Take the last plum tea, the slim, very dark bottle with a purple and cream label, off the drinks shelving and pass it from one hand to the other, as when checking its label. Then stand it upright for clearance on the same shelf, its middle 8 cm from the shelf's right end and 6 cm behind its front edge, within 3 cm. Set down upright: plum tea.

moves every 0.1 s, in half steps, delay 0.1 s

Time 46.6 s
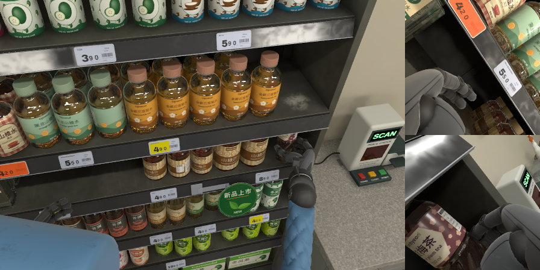C545 R572699439454521587589502546047t517513624i526577625m506577624r485577621e551706313 L424689364582491557557500418082t517503624i528404624m506404625r483404621e359711253

R493502517515500504500
R497502507
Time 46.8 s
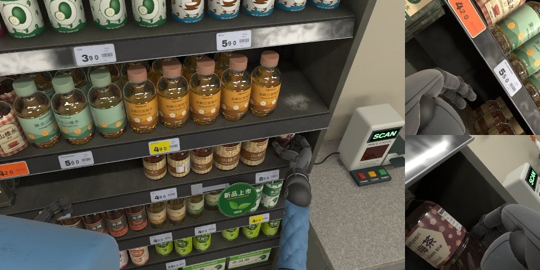C545 R571700442455513588589500546047t517513624i526577625m506577624r485577621e549705315 L424689364582491557557500418082t517503624i528404624m506404625r483404621e359711253

R498504498
R497502496
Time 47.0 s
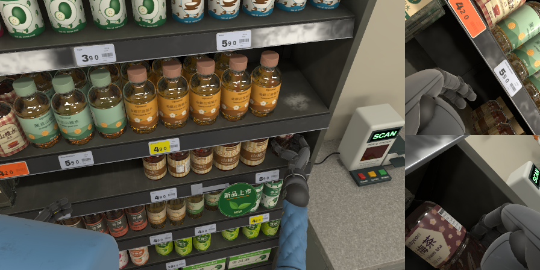C545 R570700444454510588589500546047t517513624i526577625m506577624r485577621e550705316 L424689364582491557557500418082t517503624i528404624m506404625r483404621e359711253

R497500496
hold
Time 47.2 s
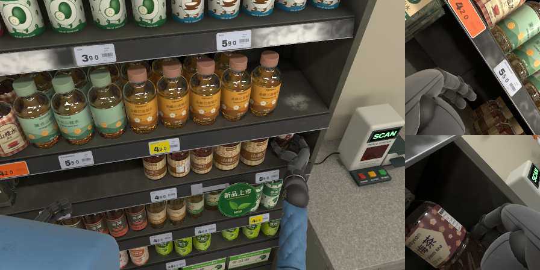C545 R570701444454510588589500546047t517513624i526577625m506577624r485577621e550705316 L424689364582491557557500418082t517503624i528404624m506404625r483404621e359711253

hold
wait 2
R500498498
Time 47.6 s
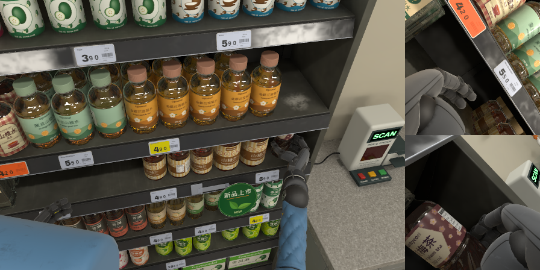C545 R570701444454510588589500546047t517513624i526577625m506577624r485577621e550705316 L424689364582491557557500418082t517503624i528404624m506404625r483404621e359711253

hold
hold
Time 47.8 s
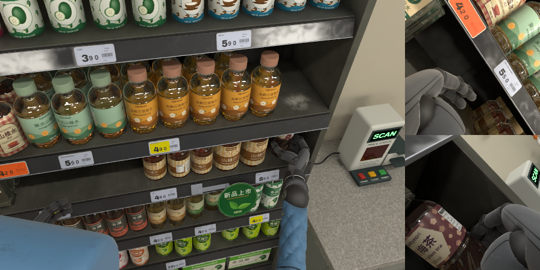C545 R570701444454510588589500546047t517513624i526577625m506577624r485577621e550705316 L424689364582491557557500418082t517503624i528404624m506404625r483404621e359711253

R497500496
R497502496
hold
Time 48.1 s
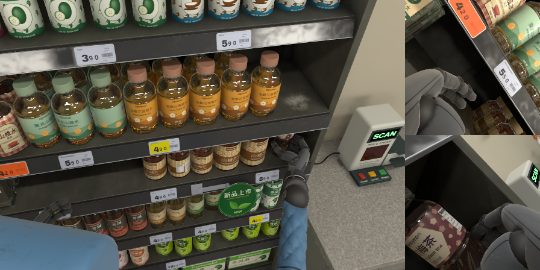C545 R570702444454510588589500546047t517513624i526577625m506577624r485577621e550705316 L424689364582491557557500418082t517503624i528404624m506404625r483404621e359711253

hold
R500496498500500500500
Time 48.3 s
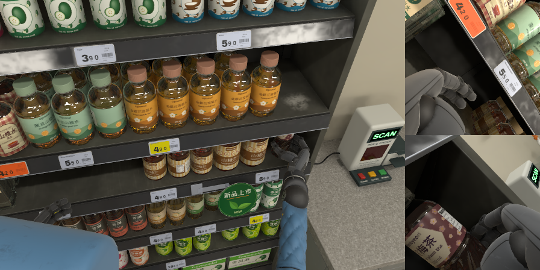C545 R570702444454510588589499546047t517513624i526577625m506577624r485577621e550705316 L424689364582491557557500418082t517503624i528404624m506404625r483404621e359711253

hold
hold
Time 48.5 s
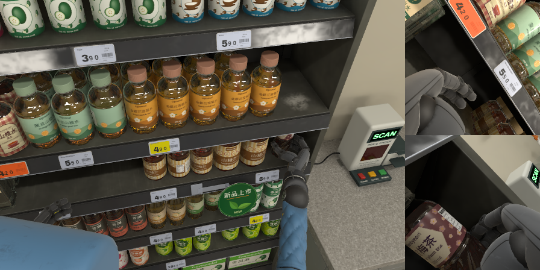C545 R570702444454510588589499546047t517513624i526577625m506577624r485577621e550705316 L424689364582491557557500418082t517503624i528404624m506404625r483404621e359711253

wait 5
Rt502521497i499489498m500494499r500498500
Rt501506500i500497500m500498500r500499500
Rt500499500i500501500m500501500r500501500
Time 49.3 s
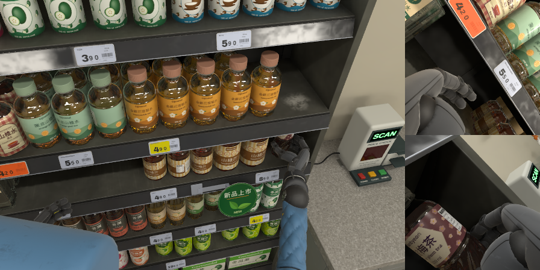C545 R570702444454510588589499546048t517513624i526577625m506577624r485577621e550705316 L424689364582491557557500418082t517503624i528404624m506404625r483404621e359711253

Rt500499500i500501500m500501500r500501500
Rt500499500i500502500m500502500r500502500
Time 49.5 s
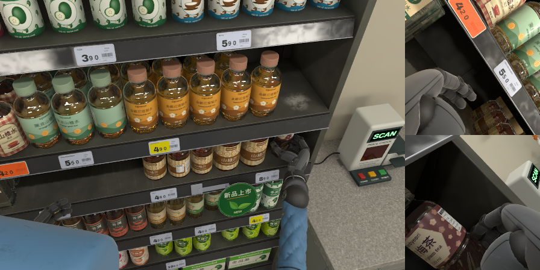C545 R571702444454510588589499546051t517511624i526578625m506578625r485577621e550705316 L424689364582491557557500418082t517503624i528404624m506404625r483404621e359711253

Rt500499500i500503500m500503500r500503500
Rt500495500i501506500m500506500r499507500
Rt500490499i501511500m500511500r499512500
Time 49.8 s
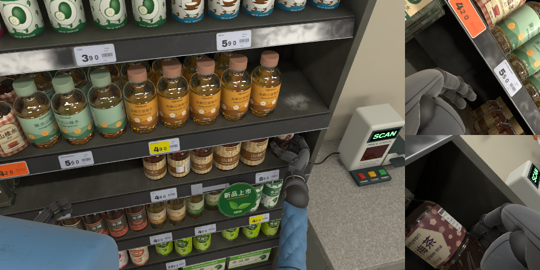C545 R570702444454510588589499546054t517510624i527580625m506580625r484580621e550705316 L424689364582491557557500418082t517503624i528404624m506404625r483404621e359711253

Rt500492500i501509500
Rt500496500
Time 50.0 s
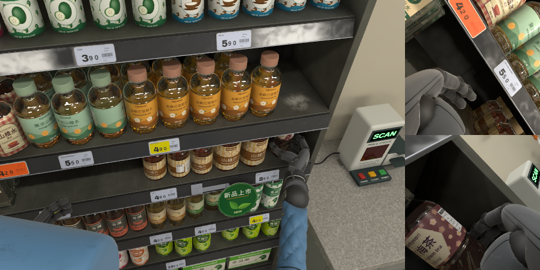C545 R571702444454510588589499546066t517504623i527587625m506587625r484587621e550705316 L424689364582491557557500418082t517503624i528404624m506404625r483404621e359711253

hold
Rt500501500
Rt500501500
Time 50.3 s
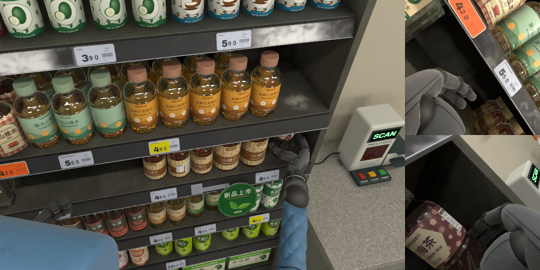C545 R571702444454510588589499546072t517502624i528590625m506590625r483591621e550705316 L424689364582491557557500418082t517503624i528404624m506404625r483404621e359711253

R498498490
R499500482
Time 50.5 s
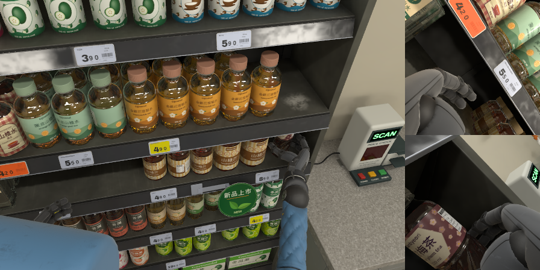C545 R571702444454510588589499546071t517502624i528590625m506590625r483591621e550705316 L424689364582491557557500418082t517503624i528404624m506404625r483404621e359711253

R503498469
R508494454
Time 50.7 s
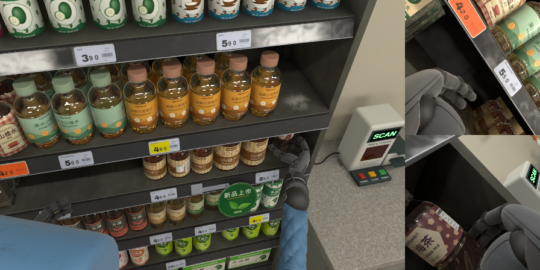C545 R571702441454510588589499546071t517502624i528590625m506590625r483591621e550705314 L424689364582491557557500418082t517503624i528404624m506404625r483404621e359711253

R511492437
R515490422500500500500
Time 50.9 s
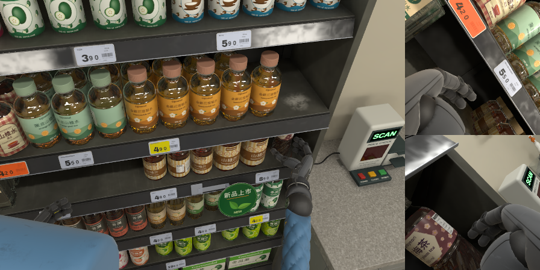C545 R572702437455510589589499546071t517502624i528590625m506590625r483591621e551706310 L424689364582491557557500418082t517503624i528404624m506404625r483404621e359711253

R517486412496500499500
R520482407494500499500
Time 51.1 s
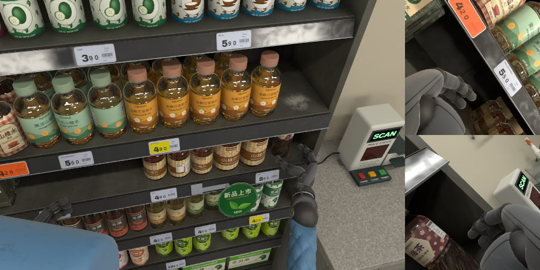C545 R574701427455511589589500545071t517503624i528590625m506590625r483591621e552707302 L424689364582491557557500418082t517503624i528404624m506404625r483404621e359711253

R523476409491500497500
R523474419489498498500
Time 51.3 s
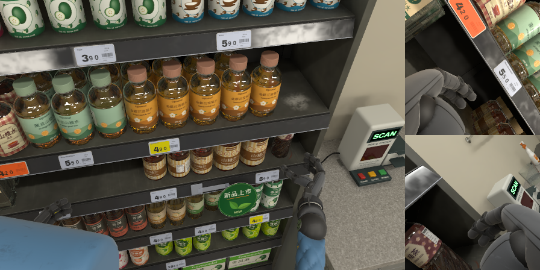C545 R577699416455514588589501545071t517503624i528590625m506590625r483591621e554707292 L424689364582491557557500418082t517503624i528404624m506404625r483404621e359711253

R518478440491498497500
R512484461493500497500
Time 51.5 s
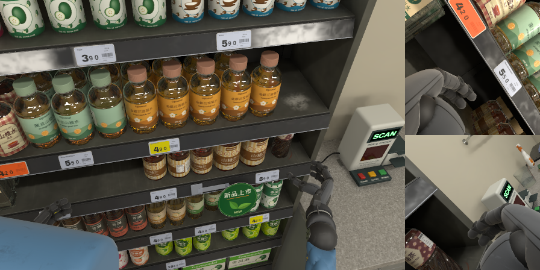C545 R578697410455517588589502545071t517503624i528590625m506590625r483591621e557705283 L424689364582491557557500418082t517503624i528404624m506404625r483404621e359711253

hold
R499496494
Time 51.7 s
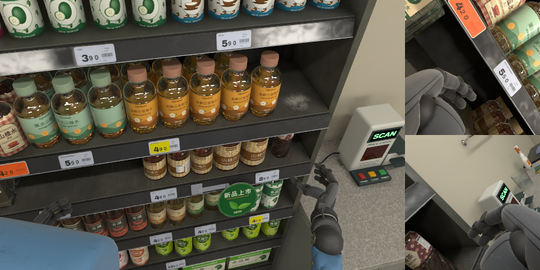C545 R580696405455521587589502545071t517503624i528590625m506590625r483591621e559703279 L424689364582491557557500418082t517503624i528404624m506404625r483404621e359711254

hold
hold
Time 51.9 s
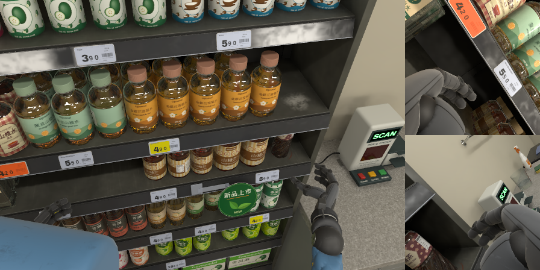C545 R580696405455521587589502545071t517503624i528590625m506590625r483591621e559703279 L424689364582491557557500418082t517503624i528404624m506404625r483404621e359711254

hold
hold
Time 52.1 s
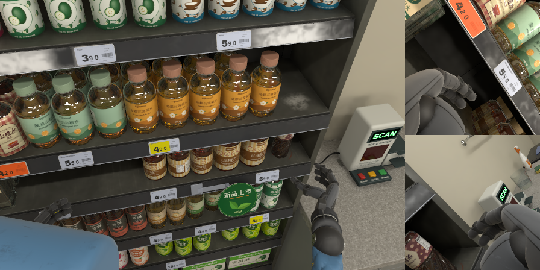C545 R580696405455520587589502545071t517503624i528590625m506590625r483591621e559703279 L424689364582491557557500418082t517503624i528404624m506404625r483404621e359711254

hold
hold
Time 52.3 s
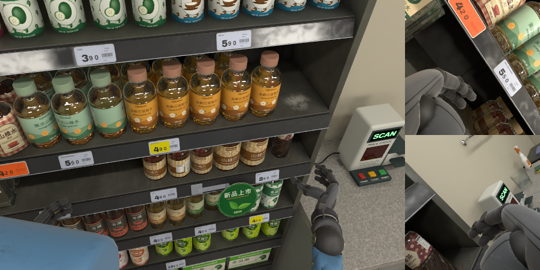C545 R580696405455520587589502545071t517503624i528590625m506590625r483591621e559703279 L424689364582491557557500418082t517503624i528404624m506404625r483404621e359711254

hold
hold
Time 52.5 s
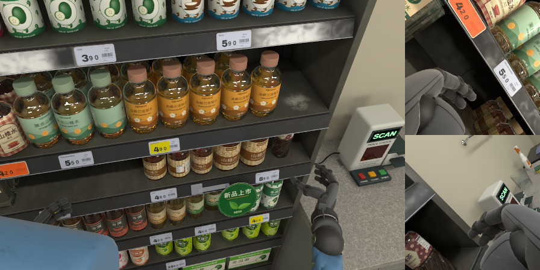C545 R580696405455520587589502545071t517503624i528590625m506590625r483591621e559703279 L424689364582491557557500418082t517503624i528404624m506404625r483404621e359711254

done
